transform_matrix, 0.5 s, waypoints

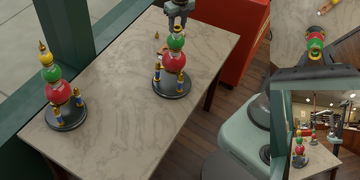R 485 79 353, 0 0 -100, -27 -96 0, 43. Base. Camera -106 814 1085, 49 -41 -77, -67 -74 -3
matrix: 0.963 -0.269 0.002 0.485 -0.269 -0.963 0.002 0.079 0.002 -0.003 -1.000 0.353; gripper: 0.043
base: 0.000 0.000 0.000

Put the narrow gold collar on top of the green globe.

matrix: 0.959 -0.282 0.003 0.485 -0.282 -0.959 0.005 0.079 0.001 -0.006 -1.000 0.342; gripper: 0.033
base: 0.000 -0.001 0.000
